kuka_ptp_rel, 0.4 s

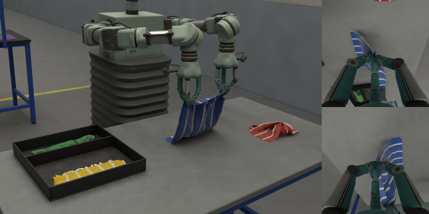R joints 97 18 -88 65 -126 114 56, 627 -118 205, 7 0 -100, -69 73 -5, 2, tips 0 -8 147, 7 6 146, -9 5 147. L joints 101 12 -94 61 -118 110 39, 624 70 221, 7 0 -100, 90 42 7, 1, tips 0 7 146, 7 -7 146, -7 -6 147. Torso joints 395. Base. Camera 1636 -984 655, -76 56 -34, 58 81 4

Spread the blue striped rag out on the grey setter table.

R: PTP_REL {A1 4.52, A2 -0.52, A3 -0.39, A4 -1.62, A5 0.64, A6 1.69, A7 -2.28}
R: GRIP(29.9)
L: PTP_REL {A1 4.83, A2 -1.42, A3 -0.72, A4 -3.25, A5 0.80, A6 2.81, A7 -2.67}
L: GRIP(30.0)
